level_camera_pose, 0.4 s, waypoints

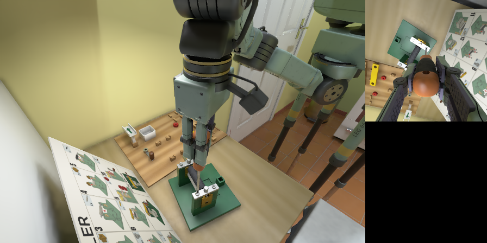R 32 244 231, 0 100 0, -57 0 -82, 31. Base. Camera 532, -1 62 78, 100 1 0
R508561308500600500443500418031 B500500500

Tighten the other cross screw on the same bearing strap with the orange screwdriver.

R508562308500600500511500401000
